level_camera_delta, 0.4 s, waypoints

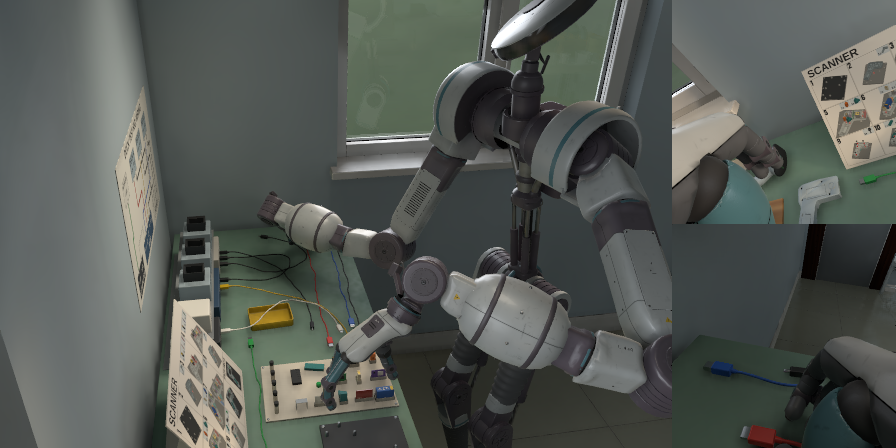R -103 1168 1956, -6 91 41, 100 3 7, 14, tips 24 34 133, 26 82 135, 9 55 93. L 55 859 911, 0 100 0, 89 0 46, 119, tips 21 14 152, 30 -130 154, 6 -130 154. Base. Camera 1911, 0 49 87, 100 -1 0

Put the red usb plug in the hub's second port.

R503523521500498501499t500500500i500500501m500499499 L500500500t500500500 B500500500
